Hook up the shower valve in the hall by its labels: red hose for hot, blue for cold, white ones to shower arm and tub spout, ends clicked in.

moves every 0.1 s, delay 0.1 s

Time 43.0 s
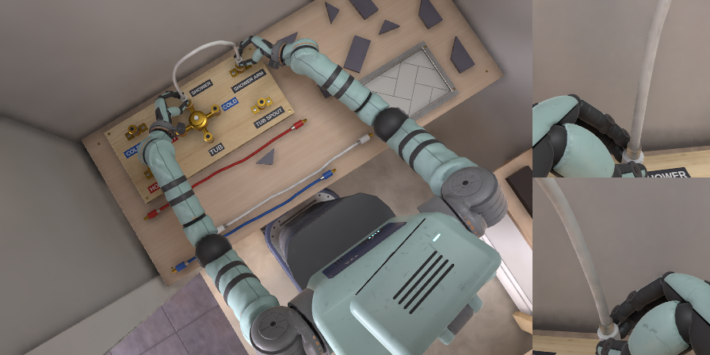C585 R481764360426560469461500592011t514526604i519550606m505550605e582744308 L440763330555564554567504426011t514475604i518451606m505451604e468744225

R500508499503500501500 L501510499501500502500
R500510498503500501500 L501510499501500502500
R500513498503500501500m503488494 L501513499501500502500
R499515499502500500500 L500515499501500501500t503463480i498527485m499512494
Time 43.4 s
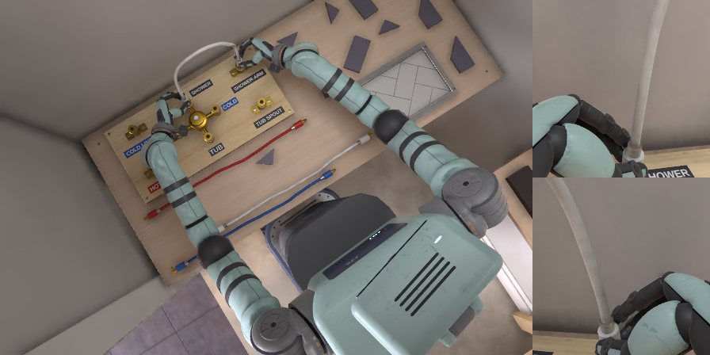C585 R481765359425560472462494592011t515526604i519550606m501549604e582745307 L441765329553564556567509426011t515475604i518451606m505451604e469745225

R498516499501500499500i497470484 L500517500500500501500
R498512499
hold
hold
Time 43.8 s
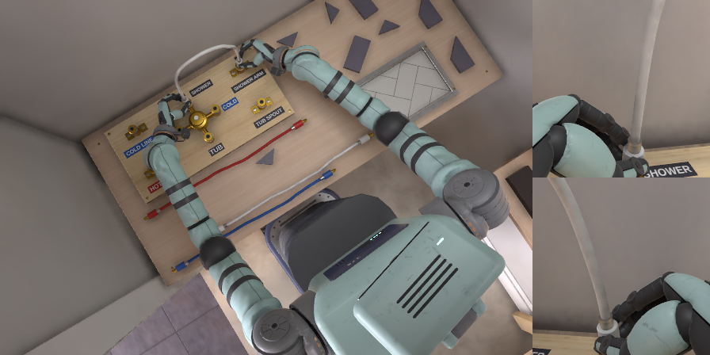C585 R481767359424559474462492592011t517527604i519551607m504550605e582746306 L441767329552564557567511427010t518473604i518449606m502451605e469746224

hold
hold
hold
hold
R498507500497500497500 L500507501497500499500
